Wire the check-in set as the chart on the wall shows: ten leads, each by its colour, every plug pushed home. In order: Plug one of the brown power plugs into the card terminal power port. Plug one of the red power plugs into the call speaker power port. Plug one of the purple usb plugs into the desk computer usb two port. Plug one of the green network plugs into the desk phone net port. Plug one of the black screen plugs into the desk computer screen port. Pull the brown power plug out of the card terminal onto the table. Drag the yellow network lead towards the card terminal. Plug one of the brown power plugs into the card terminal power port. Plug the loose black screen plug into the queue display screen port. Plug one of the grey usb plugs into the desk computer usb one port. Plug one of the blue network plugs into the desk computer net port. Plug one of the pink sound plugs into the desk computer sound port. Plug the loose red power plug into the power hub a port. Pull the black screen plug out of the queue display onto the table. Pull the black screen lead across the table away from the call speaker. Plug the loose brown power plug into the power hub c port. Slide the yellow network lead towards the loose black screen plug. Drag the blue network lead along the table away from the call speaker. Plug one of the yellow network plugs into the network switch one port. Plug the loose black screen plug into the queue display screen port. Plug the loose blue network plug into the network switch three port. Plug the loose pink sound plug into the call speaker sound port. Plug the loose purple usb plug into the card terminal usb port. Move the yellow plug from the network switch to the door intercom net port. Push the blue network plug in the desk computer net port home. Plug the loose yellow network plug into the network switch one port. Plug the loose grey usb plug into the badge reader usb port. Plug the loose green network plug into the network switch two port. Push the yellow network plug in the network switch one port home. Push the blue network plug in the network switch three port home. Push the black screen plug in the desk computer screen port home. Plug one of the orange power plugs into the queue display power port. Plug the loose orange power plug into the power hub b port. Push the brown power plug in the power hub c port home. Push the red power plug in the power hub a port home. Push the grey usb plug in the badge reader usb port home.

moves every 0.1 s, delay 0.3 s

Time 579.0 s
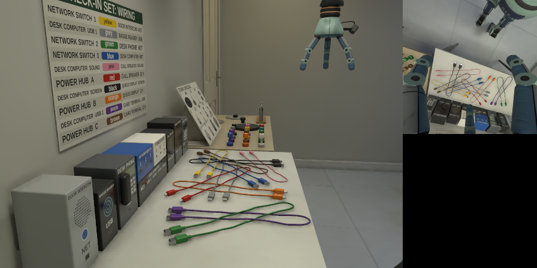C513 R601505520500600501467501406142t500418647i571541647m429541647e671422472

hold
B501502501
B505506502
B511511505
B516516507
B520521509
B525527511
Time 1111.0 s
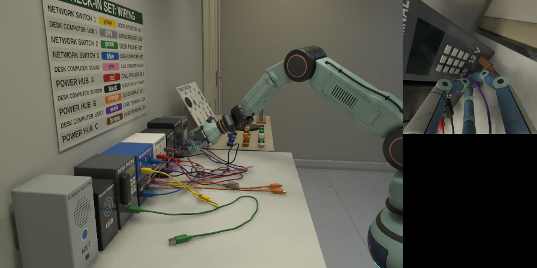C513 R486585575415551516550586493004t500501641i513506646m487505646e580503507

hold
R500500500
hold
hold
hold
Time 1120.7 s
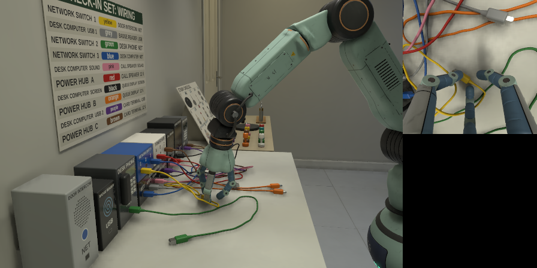C513 R505589457483597518564524427031t500477646i520511647m480512646e585477453

hold
hold
hold
R501503498501500500500
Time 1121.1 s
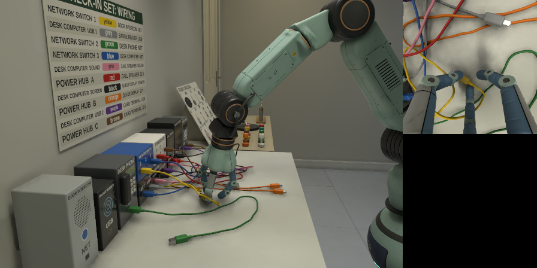C513 R506589458483597518564525427030t500477646i520511647m480512646e585477454

R502500496502500501500
R502497496504500503500
R500494498506499505500
R499494499505500505500
R500496499504500504500
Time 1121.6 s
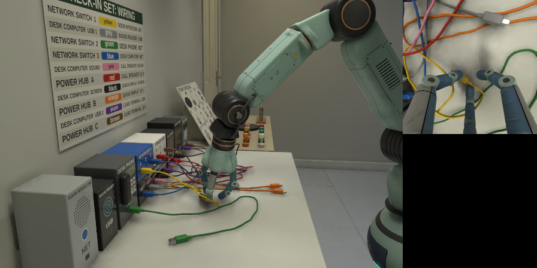C513 R506588457481596522563529428031t500477647i520511647m480512646e587476453

hold
hold
hold
R498504502501502500500
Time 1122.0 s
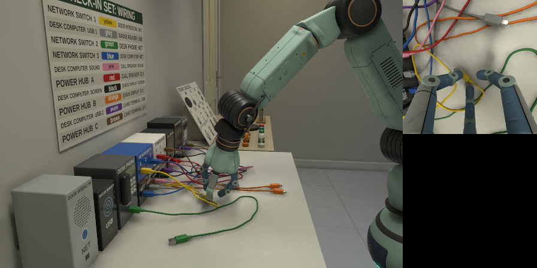C513 R506586456475593527561537430031t500477647i520511647m480512646e589475452

R496508503502504501500
R496509502
R498507500
R500505500500501500500
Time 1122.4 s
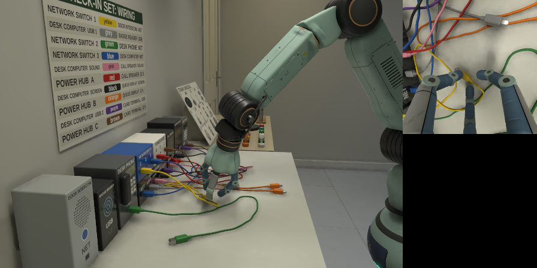C513 R505588457476592529559538429031t500477647i520511647m480512646e587476451

R500504500
hold
R499503499
R498503498i501502501m499502501
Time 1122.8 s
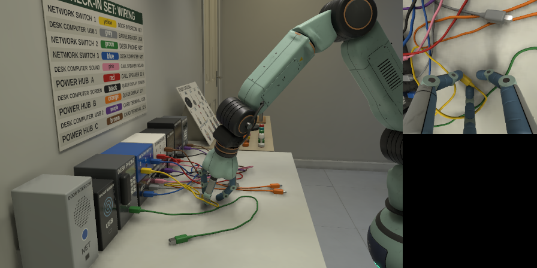C513 R505590457476592530558539428030t500477647i520510646m480510646e585477451

R496502497
R495502497i500503501
R495501496t500502499m499501501
R495501496i499502501
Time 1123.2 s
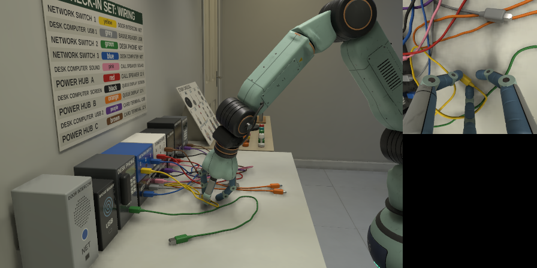C513 R504590457476592530558539428029t500476647i520510646m482510646e585477451

R494502496t500501500m499501501
R494502497t500503499i495498498m504498499
R494502497t500508497i489495495m509495496
R495503498t500513495i484492492m514491492
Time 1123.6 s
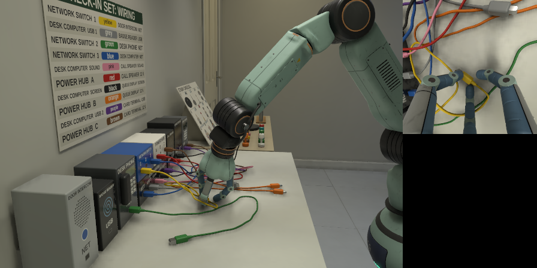C513 R502590455476592530558539428029t500478646i520510646m481511646e583478450

R497503498m512493493
R499503498m510495495
Rt500509496
R499503499
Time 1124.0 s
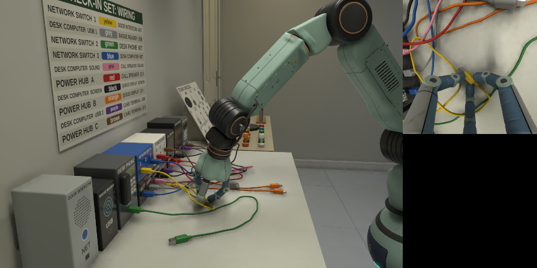C513 R500590454476592530558539428014t500483644i513507643m488506643e582479450

Ri490495496m509496496
hold
R500501500499502501500
R500498500498504503500t500510496i489494494m510496495
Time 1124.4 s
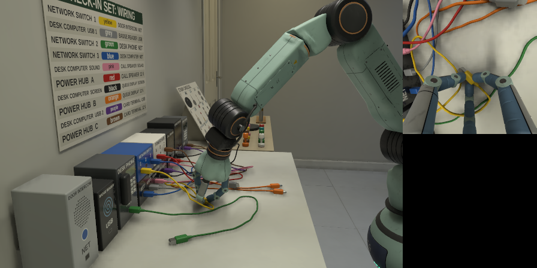C513 R500590454476592531558539428014t500483645i513507643m488505643e582479449

R501497501496507505500
R502497502495510508500
R502498502495512511500t500507497i488495494m511496495
R503499501495512512500
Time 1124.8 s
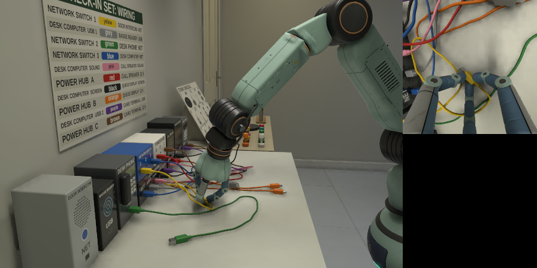C513 R500590454474592530553540425012t500485644i513506644m489505643e583478450

R503500501496510513500t500502500
R503500501496508513500
R503500501496507512500m512497494
R503501501497506511500
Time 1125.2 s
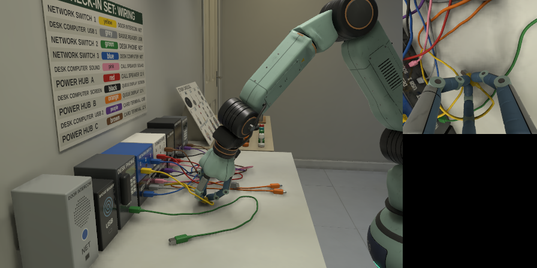C513 R500589455464589528533541415006t500493641i512504643m488503644e587475451

R502502501498503509500
R502502500498501507500
R502502500498500505500
R501503500499500503500
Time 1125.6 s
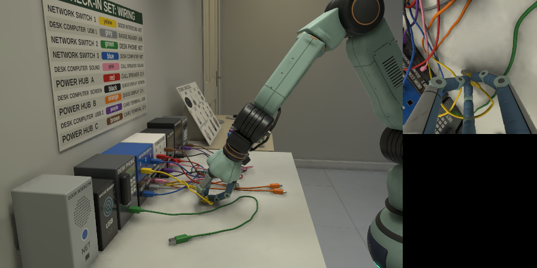C513 R501589455451583528517541410006t500493642i512504643m488503644e590474451

hold
Ri491497496m509498496
R500502501500500498500i497499499m503499499
R501501502500500497500t500499500i501501500m499500500
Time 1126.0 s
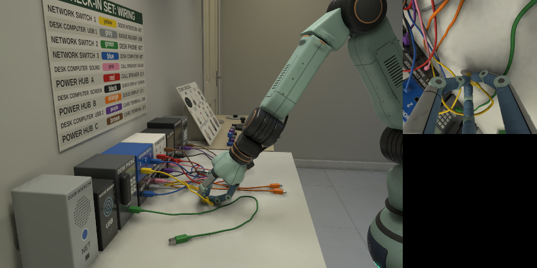C513 R502589455446580527514540410006t500493641i512504644m488503644e591473452

R501500504501501495500t500497500i502501500m498501500
R500499504502501493500
R500498503502500492500
R501498502502500492500
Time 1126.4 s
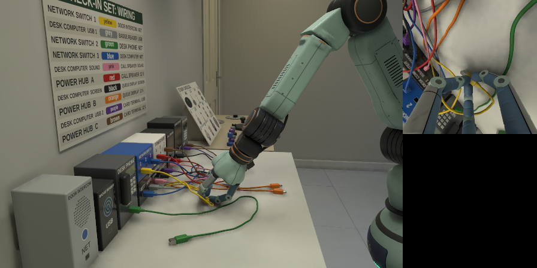C513 R502589456448581527515540410008t500492641i514504644m487504644e591473452

R502498501502500493500
R502499501501500493500t500495503i501502501m498503501
R502499502501500493500t500492504i502504502m497504502
R502499502502500493500t500492504i502504502m497505502
